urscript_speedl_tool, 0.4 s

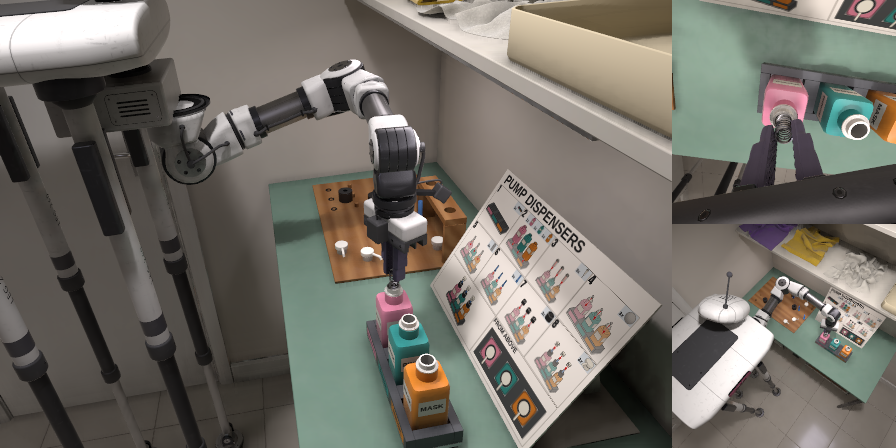R 67 520 699, -1 100 0, 52 0 -85, 17. Base. Camera 703, -3 52 86, 100 6 0

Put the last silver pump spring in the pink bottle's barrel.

speedl(in_tool([-0.003, 0.003, 0.050, 0.00, 0.00, 0.00]), a=5)
rq_move(191)
set_base([0.000, 0.000, 0.000])
